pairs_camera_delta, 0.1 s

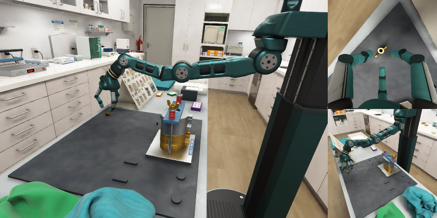R -277 -16 911, -14 91 38, 99 9 13, 51, tips 0 -34 153, 29 17 152, -29 17 153. Base. Camera 1287, 5 -92 -38

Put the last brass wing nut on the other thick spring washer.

position x=-1 y=+8 z=+3 grip=-2 thumb thumb_x=+0 thumb_y=+0 thumb_z=+0 index index_x=-1 index_y=+0 index_z=+0 middle middle_x=+1 middle_y=+0 middle_z=+0 | base forward=+0 left=+0 turn_left=+0.0
